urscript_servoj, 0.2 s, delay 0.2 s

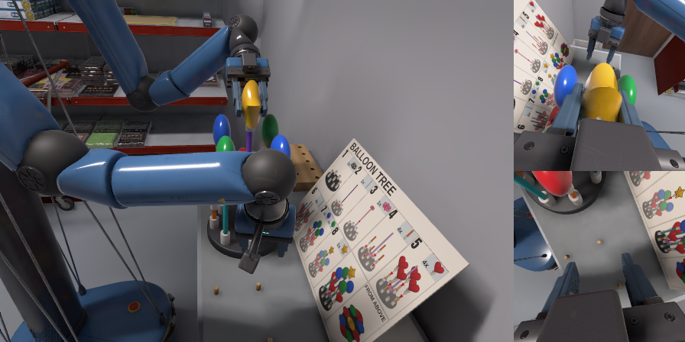R joints -1 30 71 21 -101 -89, 606 -125 181, -2 35 -94, 100 8 0, 58. L joints 6 15 115 55 -103 -50, 534 83 371, 27 -77 -57, -95 -33 -1, 44. Torso joints 817. Base. Camera 644 -562 622, -12 84 -53, 98 17 6
servoj([-0.0240, 0.5237, 1.2391, 0.3645, -1.7667, -1.5555]) # right
rq_move(96) # right
servoj([0.0995, 0.2649, 2.0135, 0.9561, -1.7998, -0.8685]) # left
rq_move(136) # left
set_torso([0.817])
set_base([0.000, 0.000, 0.0000])

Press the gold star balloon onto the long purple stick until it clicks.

servoj([-0.0239, 0.5210, 1.2435, 0.3647, -1.7673, -1.5553]) # right
servoj([0.1030, 0.2646, 2.0175, 0.9612, -1.8077, -0.8610]) # left
rq_move(98) # left
